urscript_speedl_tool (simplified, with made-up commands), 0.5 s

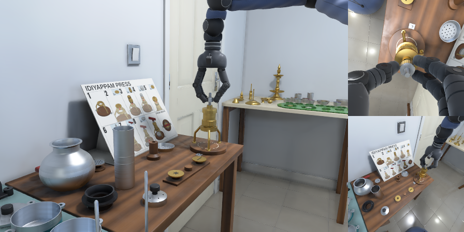R 144 143 1019, 0 100 0, -94 0 34, 23, tips 0 -23 177, 15 22 178, -15 22 178. Base. Camera 355, 0 21 98, 100 -1 0

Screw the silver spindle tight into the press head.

speedl(in_tool([-0.004, 0.001, -0.001, 0.00, 0.00, -1.81]), a=5)
rq_move(203)
set_thumb([0.000, -0.007, 0.000])
set_index([0.000, 0.004, 0.000])
set_middle([0.000, 0.006, 0.000])
set_base([0.000, 0.000, 0.000])
